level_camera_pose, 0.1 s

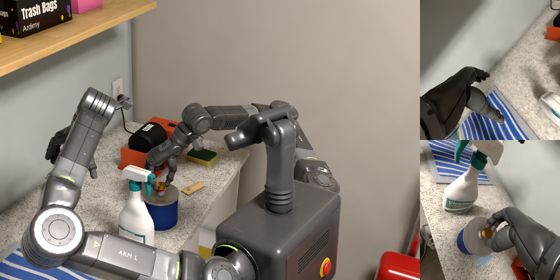R -99 817 1222, 1 100 0, -97 0 -24, 18, tips 13 30 124, 24 63 126, 6 63 125, -10 40 59, -21 40 53. L -289 661 1053, 0 100 0, 78 0 -62, 96, tips 15 12 123, 21 -106 124, 4 -106 125, -13 -107 122, -28 -104 102. Base. Camera 1831, 3 48 88, 100 -5 0
R475704555501600500403500476018t500500500i500500500m500500500r500500500l500500500 L428665513500600500578500438096t500500500i500500500m500500500r500500500l500500500 B500500500

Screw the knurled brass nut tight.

R475704555500600500402500519004t505518495i498490497m500493497r500501499l500500499
